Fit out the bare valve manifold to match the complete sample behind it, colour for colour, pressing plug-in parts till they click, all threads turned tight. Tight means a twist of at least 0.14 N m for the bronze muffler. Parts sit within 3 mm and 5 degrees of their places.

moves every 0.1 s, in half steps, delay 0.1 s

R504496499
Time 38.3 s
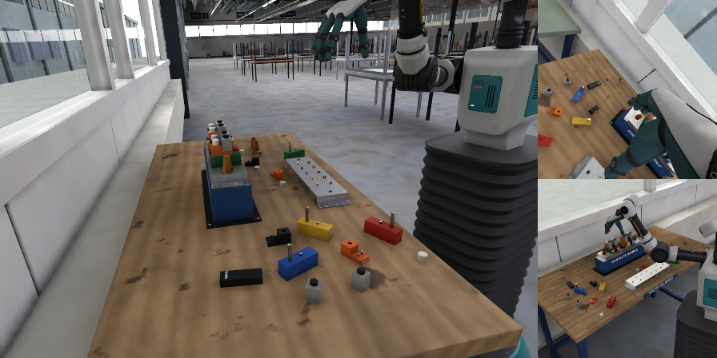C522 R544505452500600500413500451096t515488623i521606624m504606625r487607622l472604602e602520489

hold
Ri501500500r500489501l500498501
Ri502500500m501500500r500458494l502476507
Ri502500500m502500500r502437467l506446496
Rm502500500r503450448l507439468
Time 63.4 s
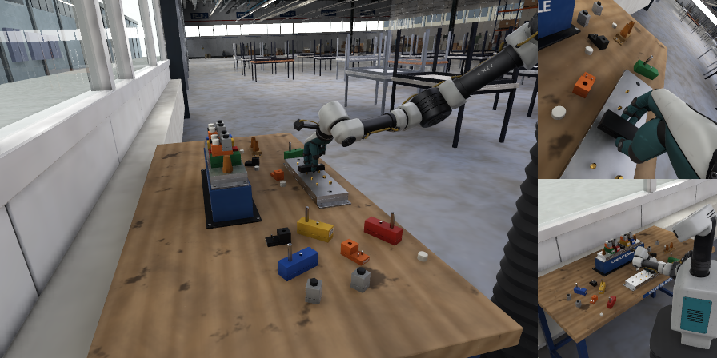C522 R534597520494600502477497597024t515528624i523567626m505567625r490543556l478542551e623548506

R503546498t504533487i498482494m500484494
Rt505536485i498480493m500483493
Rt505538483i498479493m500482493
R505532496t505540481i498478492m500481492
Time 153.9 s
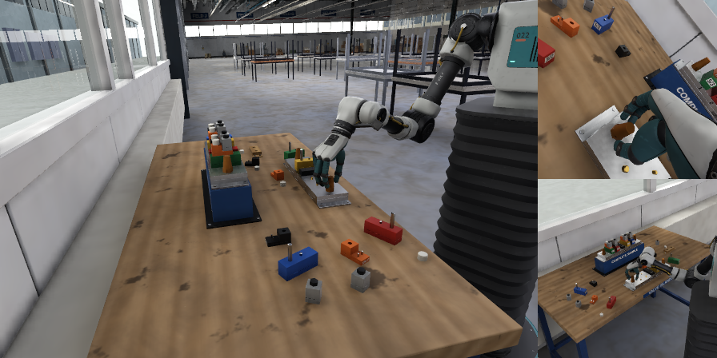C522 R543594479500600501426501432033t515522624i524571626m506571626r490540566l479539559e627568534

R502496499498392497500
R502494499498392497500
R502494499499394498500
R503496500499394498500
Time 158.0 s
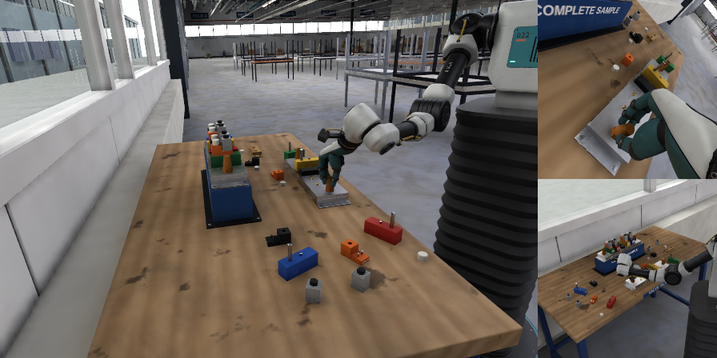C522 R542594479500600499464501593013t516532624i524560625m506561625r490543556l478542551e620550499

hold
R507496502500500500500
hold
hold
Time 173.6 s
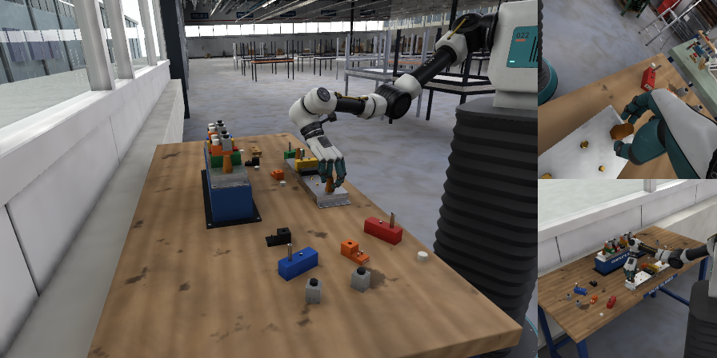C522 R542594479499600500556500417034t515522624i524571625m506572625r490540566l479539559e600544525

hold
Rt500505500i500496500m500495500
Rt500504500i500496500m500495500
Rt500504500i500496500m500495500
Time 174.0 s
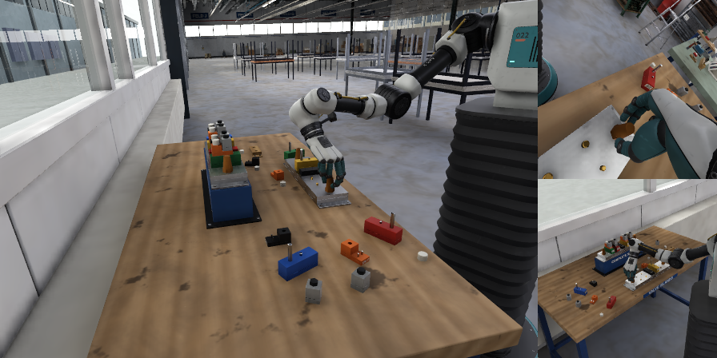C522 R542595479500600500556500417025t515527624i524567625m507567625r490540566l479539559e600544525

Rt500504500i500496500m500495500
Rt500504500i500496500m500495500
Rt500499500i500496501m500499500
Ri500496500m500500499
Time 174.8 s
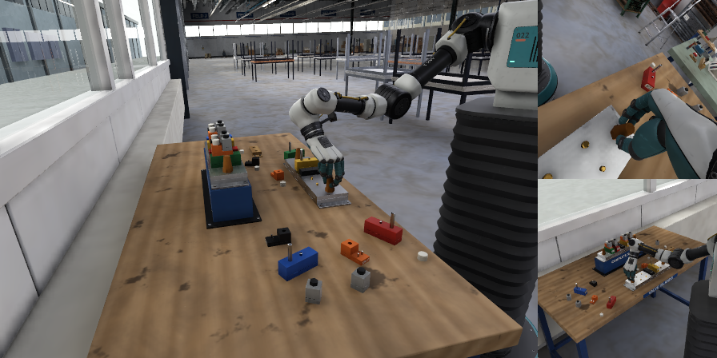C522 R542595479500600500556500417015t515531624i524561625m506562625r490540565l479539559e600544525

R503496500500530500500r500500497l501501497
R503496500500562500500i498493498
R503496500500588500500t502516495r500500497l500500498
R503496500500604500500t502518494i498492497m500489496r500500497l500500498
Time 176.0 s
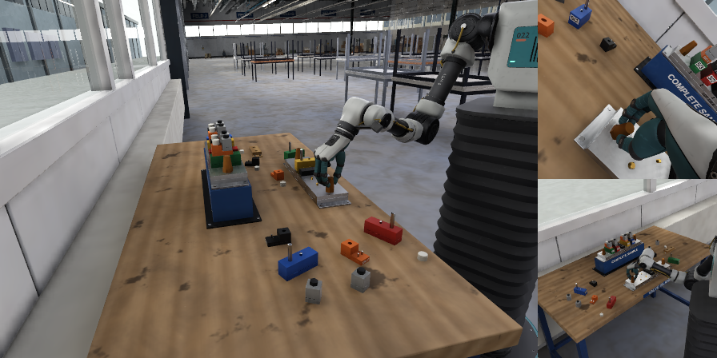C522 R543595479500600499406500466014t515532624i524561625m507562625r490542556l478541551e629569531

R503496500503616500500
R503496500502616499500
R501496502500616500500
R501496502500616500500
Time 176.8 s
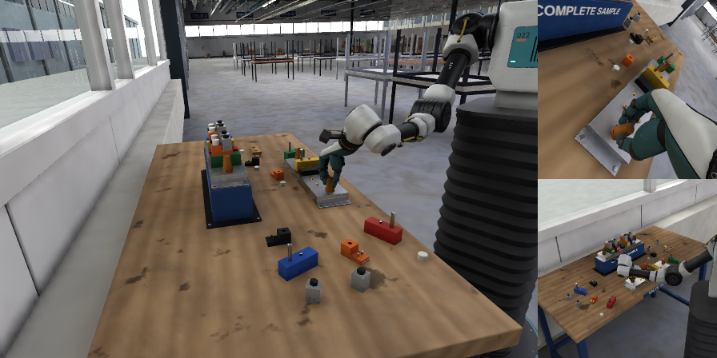C522 R542595479499600499464500593014t515532624i524561625m507561625r490543556l478542551e622552500

R504494502500528500500
hold
Rt503522492i499492497
hold
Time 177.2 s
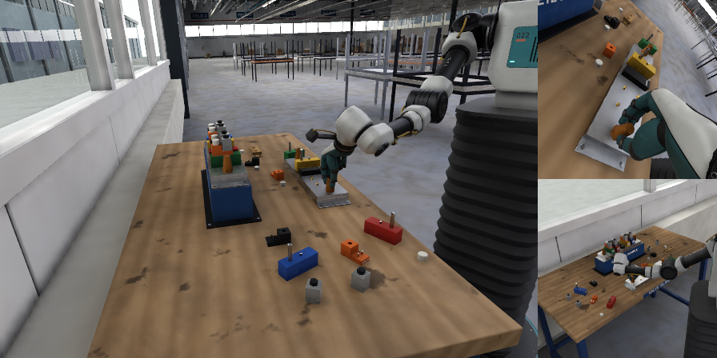C522 R542595479499600500484500599014t515532624i524560625m507561625r490543556l478542551e616544496

Rt501512497i499496499m499494498
R504496502500498500500t499500500i499500500m499500500
Rt500498500i499502500m500502500
Rt500496500i500504500m501505500
R503498500499478498500t500491500i500511500m501512500r500499502l500499501
R503498500499444498500t500489500i500512501m500511500r500499504l501497503
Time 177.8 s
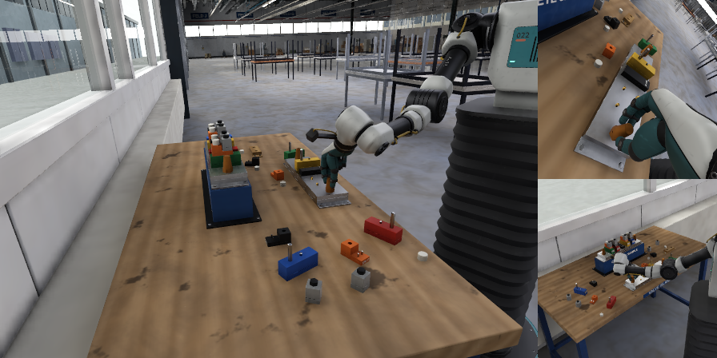C522 R543595479499600500484500599020t515528624i524563625m507563625r490543556l478542551e616544496

R503500500500414500500t500492500l500499504
R504498499498398501500t500497500i500503500r500499506l500499503
R504496499498390501500l501500505
R503496500498388501500r500499505
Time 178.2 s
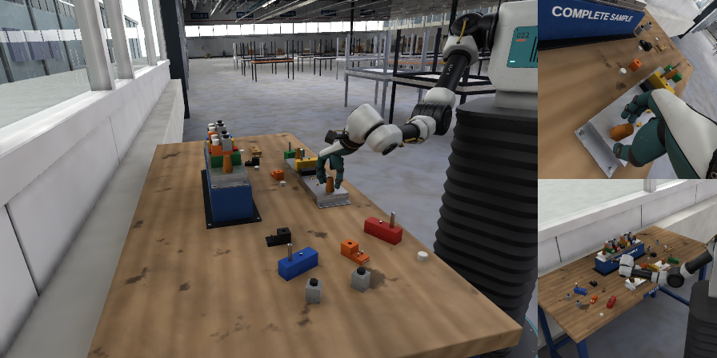C522 R543595479501600499438501579040t515519624i524574626m507574625r490541561l478540554e625557504

R501498502501388502500r500500502l501500504
R501496502501388502500r500500502l500500502
R502496499498386501500
R502496499498384501500
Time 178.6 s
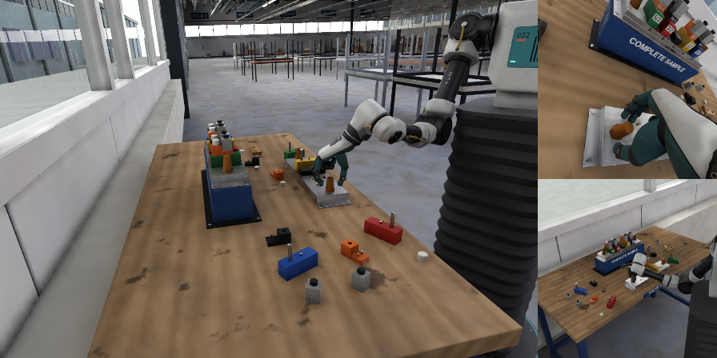C522 R543595480501600500401501513040t515519624i524574625m507574625r490541565l479539559e633568517

R502498499498386501500
R503498500499386498500
R503496500499386498500
R502494499499384498500
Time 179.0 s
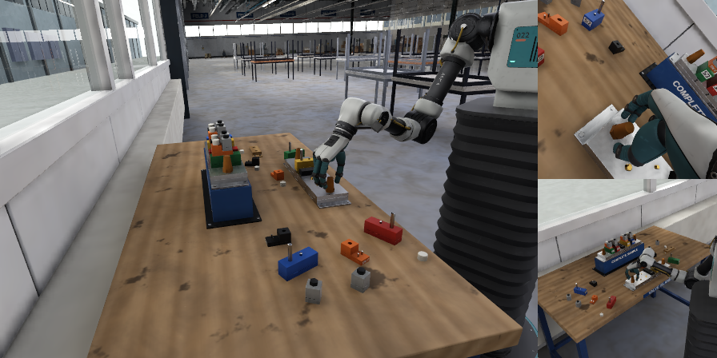C522 R543595480500600501421501439040t515519624i524574625m507574625r490541566l479539560e627569534

R502496499499386498500
R502496499498386497500
R502496499498388497500
R502494499498396497500
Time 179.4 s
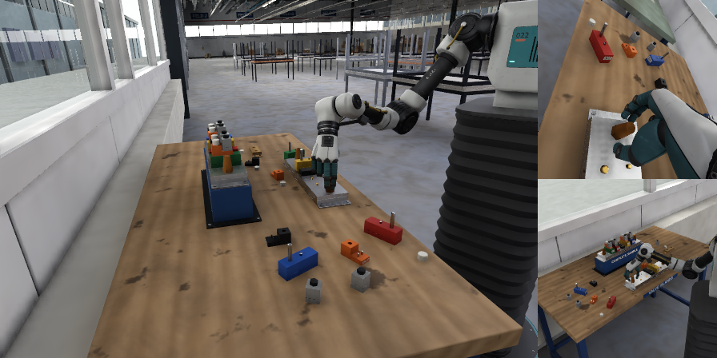C522 R543595480500600501487501401040t515519624i524574625m507574625r490541566l479539560e612560539

R502494499499402498500
R504498499499428498500
R507506500500464500500
R507514502
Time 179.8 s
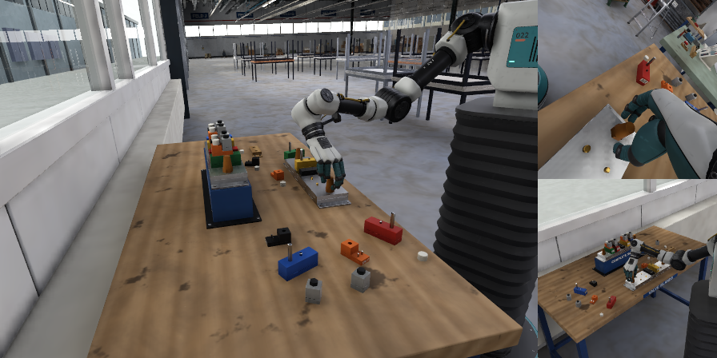C522 R542595479500600500549500413040t515519624i524574625m507574625r490541566l479539560e601546527

R504516502
R503512500
R502504499
hold
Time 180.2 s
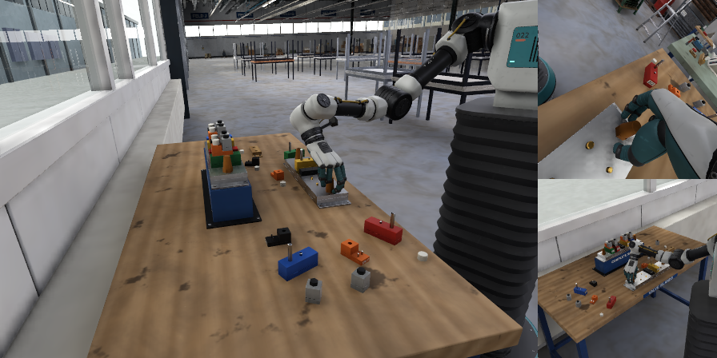C522 R543599480500600501553500415040t515519624i524574625m507574625r490541566l479539560e601545525

hold
hold
Rt500506500i500496500m499495500
hold
Ri500496500m500495500
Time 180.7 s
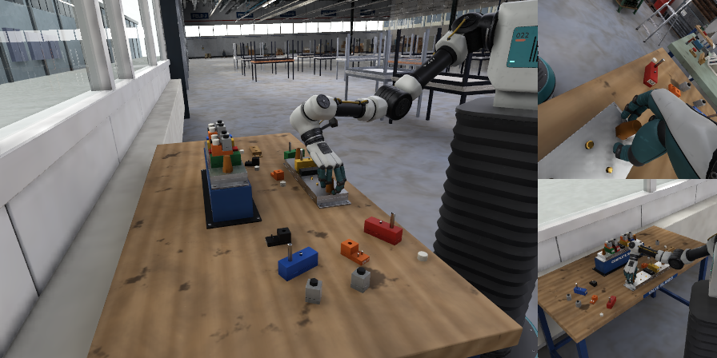C522 R542599479500600501553500415038t515520625i524573625m507573625r490541566l479539560e601545525

Rt500505500i500496500m500495500
Rt500504500i500496500m500495500
Rt500505500i500496500m500495500
Rt500505500i500496500m500499500
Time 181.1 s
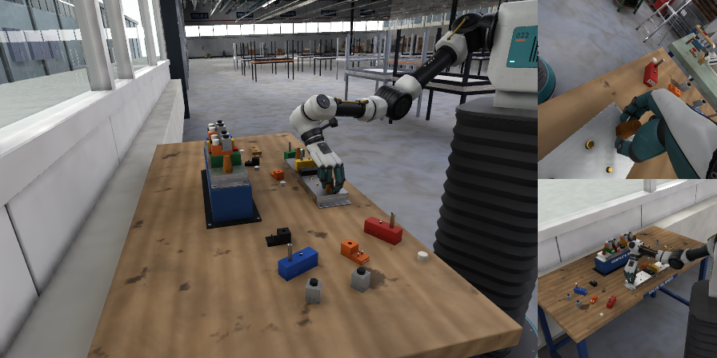C522 R542599479500600501553500415025t515527625i524567625m506567626r490541566l479539560e601545525

Rt500505500i500496500
Rt500501499i499500500m500498499
Rt502517494i499493497m500490496r500500498l500500499
Rt503530488i498486495m499483493r500500497l500500497
Rt503528489l501500497
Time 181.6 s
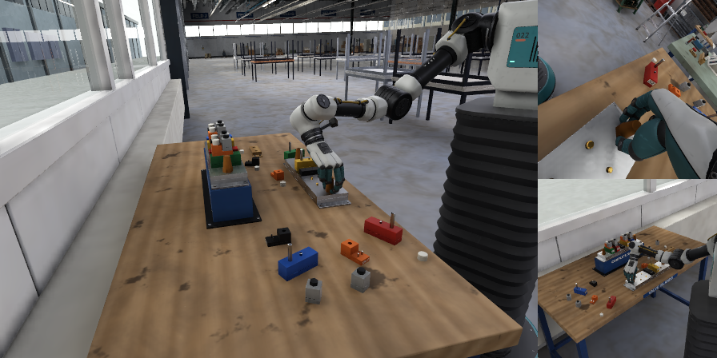C522 R542599479500600501553500415020t515530624i523565625m506565625r490541566l479539559e601545525

R503496500500508500500m499485494r500500497
R503496500500536500500r500500497l501501498
R503496500500564500500l500500498
R503496500501588502500r500500497l500500498
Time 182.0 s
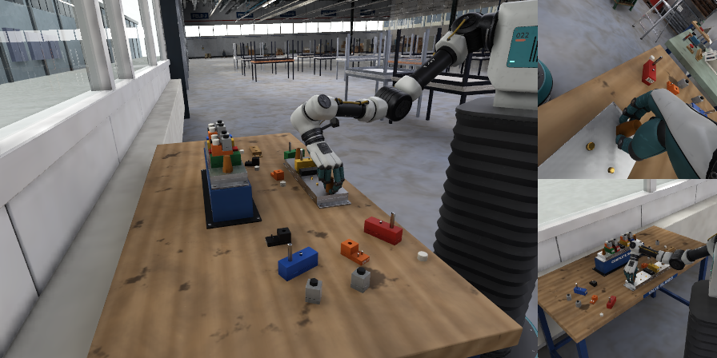C522 R542599480500600501549500413017t516532624i524563625m506564625r490541562l479539556e602548527

R503496500501598502500t502530487i497486495m500484493l500500498
R503496500500604503500t501528488i498487496r500501497l500501498
R502496499498606501500t502532486i497485495m500482492l500501498
R502496499500608500500t502535483i497483494m499481491r500501498l500501498
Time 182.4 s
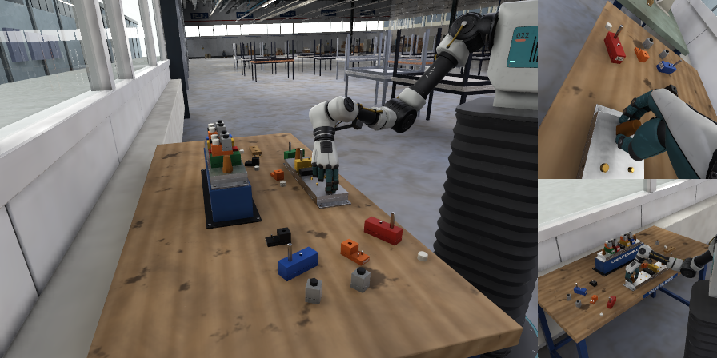C522 R543599479500600501483501401017t516532624i524563625m506564625r490541559l479540553e614561539

R502496499500608500500t503537481i497482493m499480490
R503496500501608502500r499501498l500501499
R501496502501608502500
R501496502503606500500
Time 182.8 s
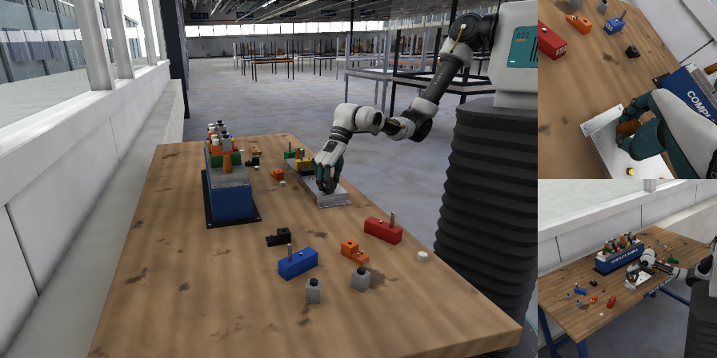C522 R543599479501600500421500439016t516532624i525563625m508564625r490542557l478541551e627569535

R501496502503606500500
R501496502503608500500t503533484i496485494m496481491r500501500
R501496504503608500500t506537481i496484494m496479490
R502496506503608500500t509537482m496477490
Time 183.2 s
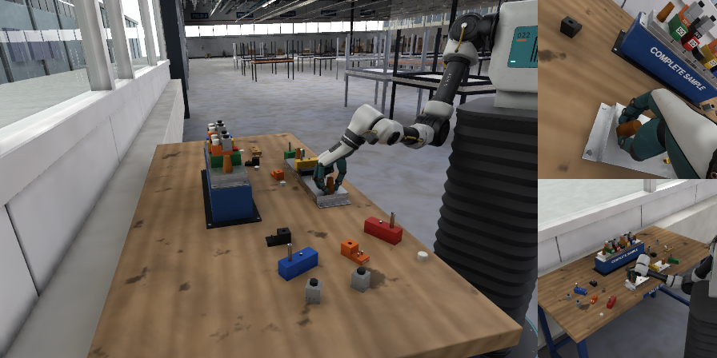C522 R543599479500600499400500507016t511532623i525561624m509566625r490542556l478542551e634569519

R503496508502608499500t513537481
R504494505502584499500
R504494505502544499500t517537481m497481490
R505494504502514499500
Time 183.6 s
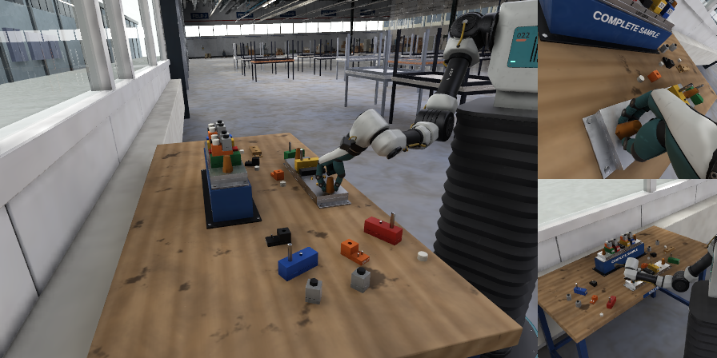C522 R542599479500600499427500568013t506533623i525560624m508563625r490543556l478542551e628560506

Rt520537481m499481491
hold
Rt515527490i497490496m501487495
Rt504508498i498496499m498495498
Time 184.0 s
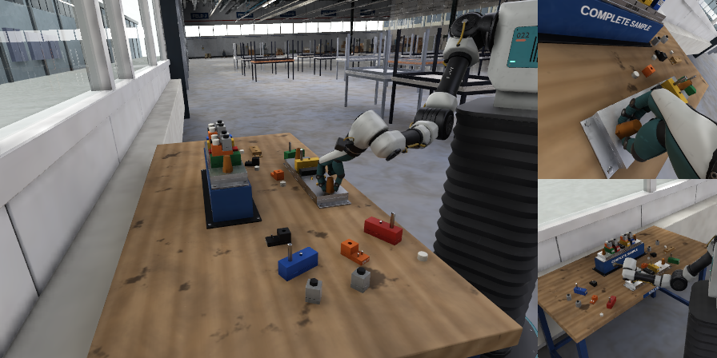C522 R543599479500600500431500572012t506534622i526560624m507562624r490543556l478542551e628560505

R503496500500500500500t498499500i499500500m497501500
R503496500t499497500i500503500m498503500
R504494499t500495500i500505500m498505500
R504480499t506487500i500512500m500512500r500498504l500500503
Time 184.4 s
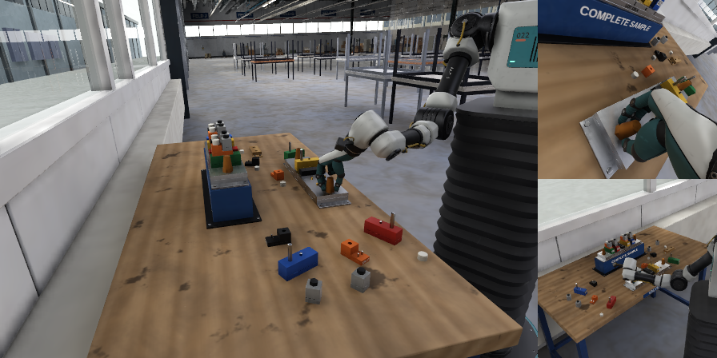C522 R542599479499600500431499572017t505531623i526562625m505564625r490543556l478542551e628559505

R503462498t508489501i498513500m501508500r500499504l501498505
R502446496500496500500t507494501i498507500m502504500r500498507l501497504
R502438496500494500500t504499501i499501501l501498504
R505442496500494500500t502501501r500499505l500499504
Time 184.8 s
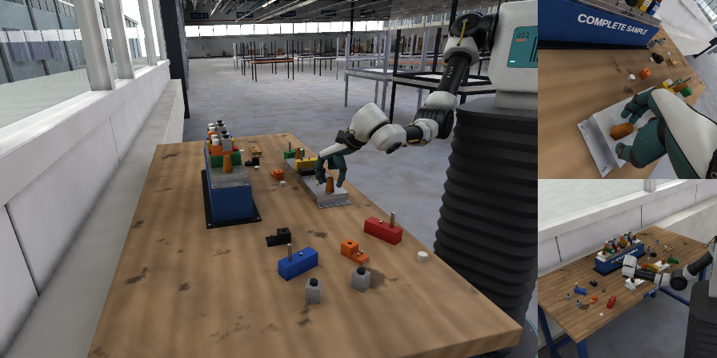C522 R543593479500600500430500572039t512520624i524575625m505573625r490541561l479540555e627559505

R505456496500494500500r500500502l500500503
R503476498t501500500r500500502
Rt501500500m501501501
hold
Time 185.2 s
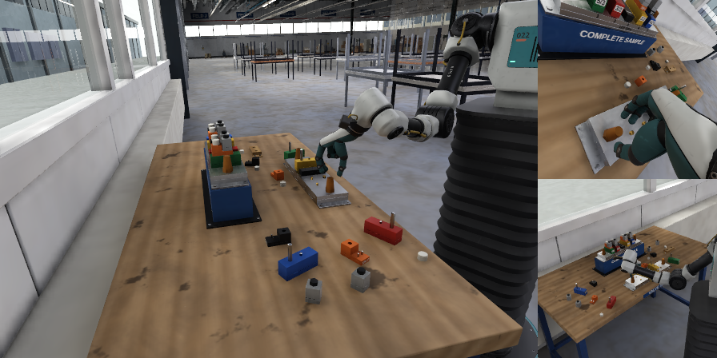C522 R543585478500600500428500569038t514520625i524574626m506573625r490540565l478539559e627558504

hold
R504496499500498500500t500499500i500501500
R505492494502490499500t500487500i500512500m500512500
R509488486502478499500t500475500i500524500m500524500
R512486476502462499500t500472499i500528499m500529500
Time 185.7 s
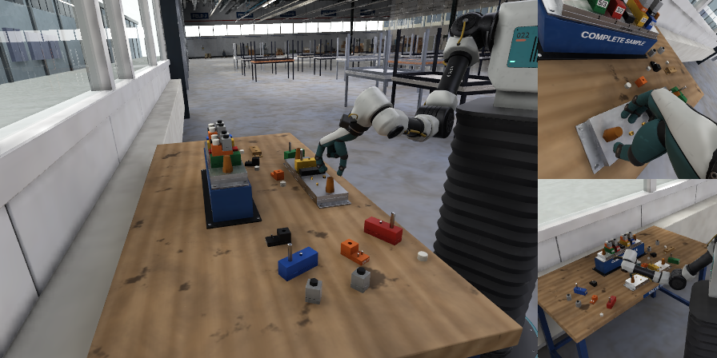C522 R543585478500600500426500567044t515517625i524577626m507576626r490540566l478539559e627558503

R516486468503448498500t500480498
R520488463503440498500
R520490460504438499500
R519490461504436499500
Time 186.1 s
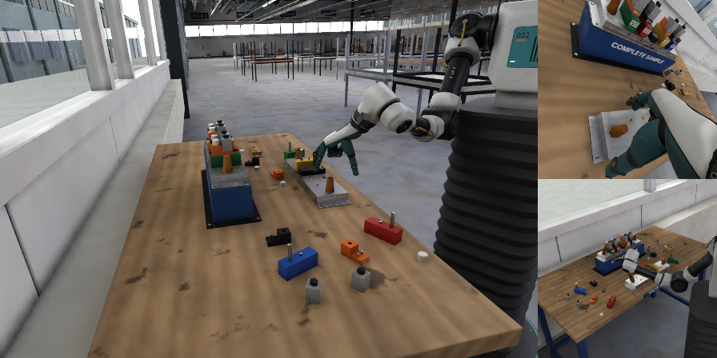C522 R545583472501600503408500540096t515489623i524605625m507605626r490540566l478539559e631560503

R520492460504436499500
R520492460504434499500
R520492460506434501500
R520492460504436502500
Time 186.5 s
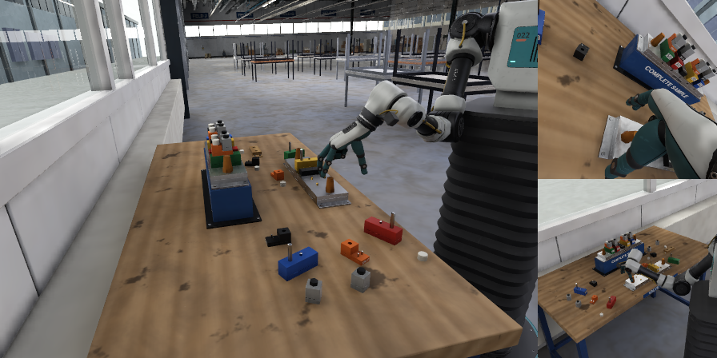C522 R549582465500600507400500497096t515488623i524605625m507605626r490540566l478539559e635562503

R520494460504436502500
R520494460504434502500
R520494460504434502500
R522494462504434502500
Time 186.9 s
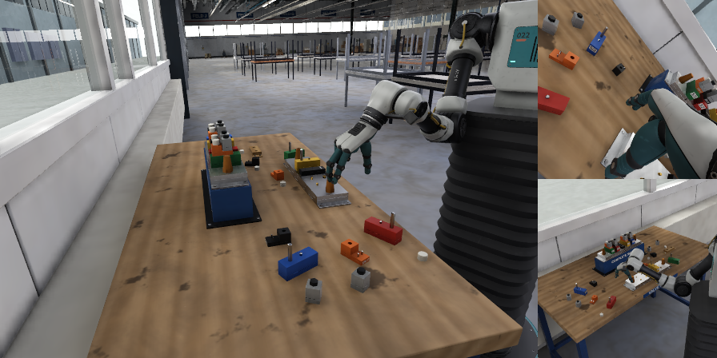C522 R552581457495599509411500454096t515488623i524605625m507605626r490540566l478539559e637563504

R522494462502436503500
R522496462502436503500
R522496462502434506500
R520496463502434506500
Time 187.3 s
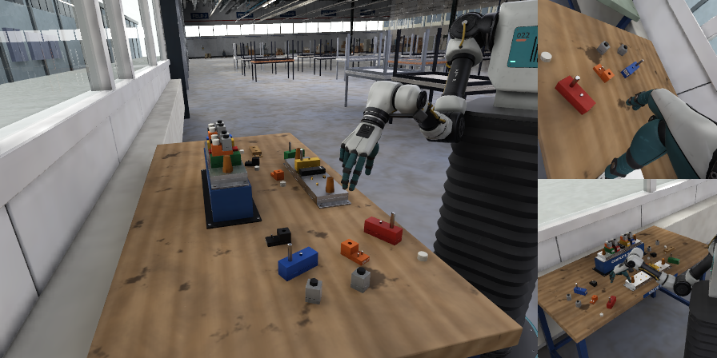C522 R556581449489599508440500420096t515488623i524605625m507605626r490540566l478539559e635562504

R520498463501436504500
R520498463501436504500
R520498463501434504500
R520500463501434504500
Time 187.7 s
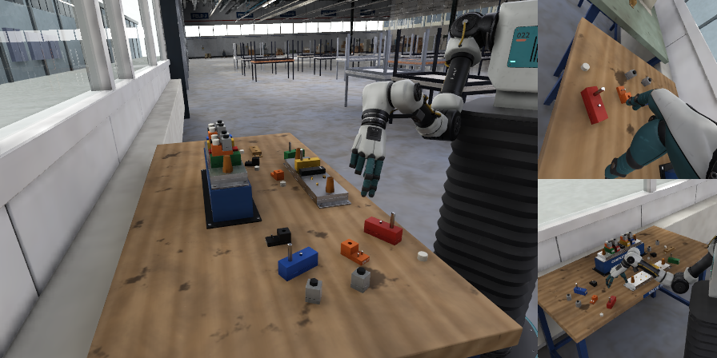C522 R559581441483598503481500402096t515488623i524605625m507605626r490540566l478539559e631560503

R520500463498436504500
R520502463498436504500
R520504463498436504500
R519506466498438504500
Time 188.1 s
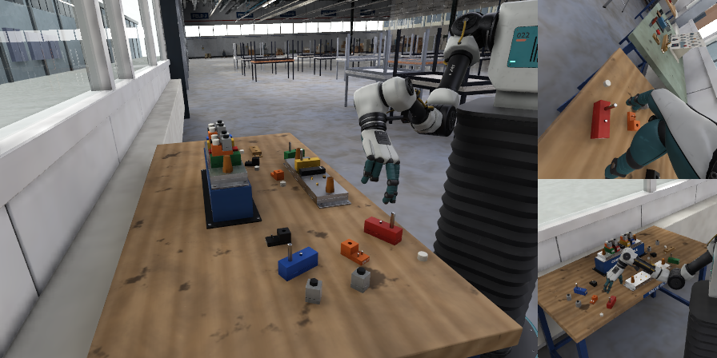C522 R562582433480598495526500403096t515488623i524605625m507605626r490540566l478539559e626555500

R517508470496444505500
R513514478497460502500
R509518486498474501500
R507514492498488501500
